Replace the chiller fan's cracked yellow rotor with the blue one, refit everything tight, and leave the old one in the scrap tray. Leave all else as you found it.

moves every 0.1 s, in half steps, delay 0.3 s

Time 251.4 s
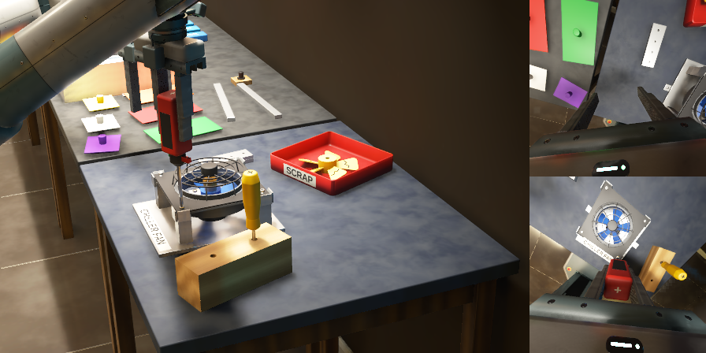C525 R459642597500600500575500434042e472553516 L434667689500600499574499432093e369615740

hold
R498504496500496500500
R498494496500490500500
R498486496500488500500
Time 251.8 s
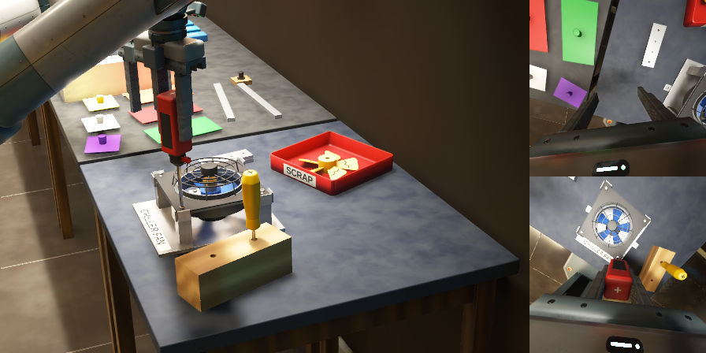C525 R459642597500600500574500433042e472552516 L434667689500600499574499432093e369615740

R498476496
R498468496
R497464501
R492458516e489482514
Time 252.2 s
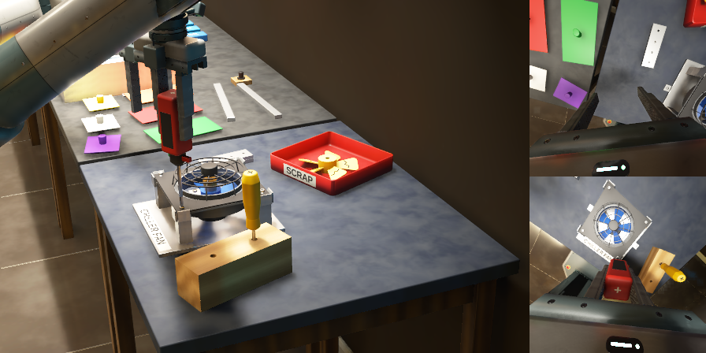C525 R459642596500600499577500437042e472553515 L435667689500600499574499432093e369615740

R484454537500502500500e485474536
R474456566500504500500e483470567
R464464586e483474590
R458476601501506498500e484480605
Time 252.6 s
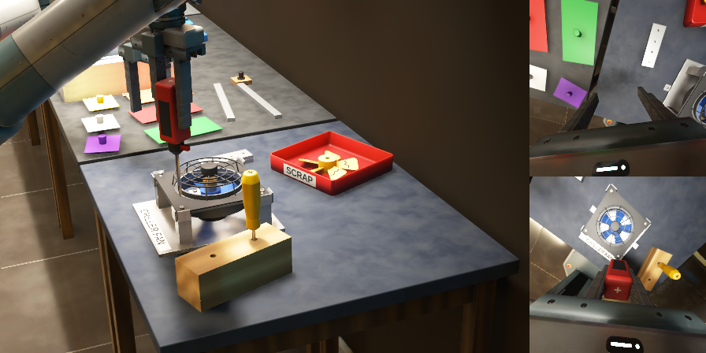C525 R458636598500600500578500437042e471551515 L435667688500600499574499432093e369615740

R457488605e483488609
R457500605503506499500e484496612
R458510601502506501500e483504609
R464524586e486510597
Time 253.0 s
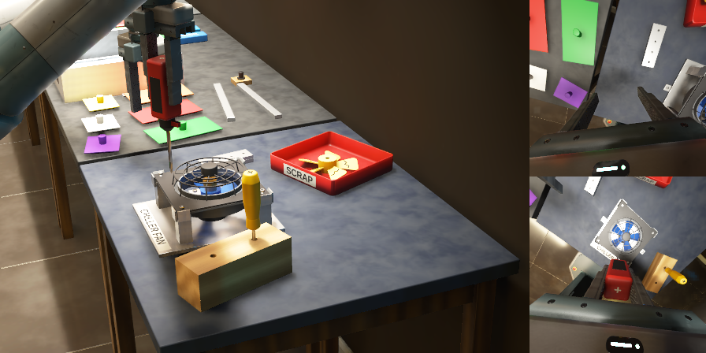C525 R453630612500600499576499435042e468546529 L435667689500600499574499432093e369615740

R471536567502504501500
R483544539
R492542516
R496534502
